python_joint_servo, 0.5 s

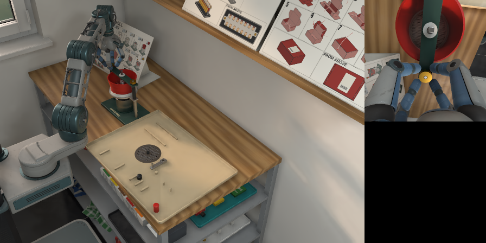R joints -3 -36 33 55 -9 92 -96, 573 307 230, 0 -1 -100, -81 59 -1, 33, tips 0 -26 157, 27 0 157, 0 26 157, -26 0 158. Torso joints 593. Base. Camera -183 -1283 1263, 47 62 -63, 80 -60 1
arm.servo_j([-0.057, -0.630, 0.577, 0.957, -0.149, 1.610, -1.673])
arm.gripper.move(0.033)
arm.move_thumb(0.000, -0.026, 0.157)
arm.move_index(0.027, 0.000, 0.157)
arm.move_middle(0.000, 0.026, 0.157)
arm.move_ring(-0.026, 0.000, 0.158)
torso.move(0.593)
base.move(0.000, 0.000, 0.000)

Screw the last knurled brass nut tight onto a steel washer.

arm.servo_j([-0.147, -0.476, 0.544, 1.008, -0.375, 1.588, -2.219])
